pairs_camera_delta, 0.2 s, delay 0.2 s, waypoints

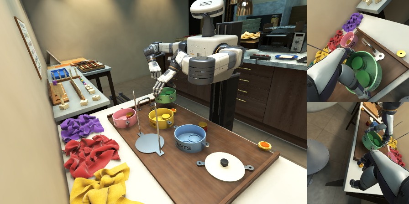R 36 -157 1192, 10 89 45, 31 40 -86, 34, tips 15 13 124, 15 81 126, 6 43 74, -10 40 66, -21 39 60. L 70 -59 977, 10 89 43, 92 -25 30, 96, tips 16 22 118, 21 -116 119, 4 -115 121, -13 -111 119, -29 -106 101. Base. Camera 488, -10 -90 -43

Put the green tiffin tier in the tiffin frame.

R: position x=+0 y=+0 z=+0 rotation rx=-0.7 ry=-0.3 rz=-0.1 grip=+1 thumb thumb_x=-1 thumb_y=-1 thumb_z=+0 index index_x=+0 index_y=+0 index_z=+0 middle middle_x=+0 middle_y=+0 middle_z=+0 ring ring_x=+0 ring_y=+0 ring_z=+0 little little_x=+0 little_y=+0 little_z=+0 | L: position x=-17 y=-86 z=-67 rotation rx=-0.1 ry=-0.5 rz=-0.2 thumb thumb_x=-3 thumb_y=-14 thumb_z=+4 index index_x=+0 index_y=+12 index_z=+4 middle middle_x=+1 middle_y=+8 middle_z=+2 ring ring_x=+1 ring_y=+4 ring_z=+2 little little_x=+0 little_y=+0 little_z=+0 | base forward=+0 left=-1 turn_left=+0.0
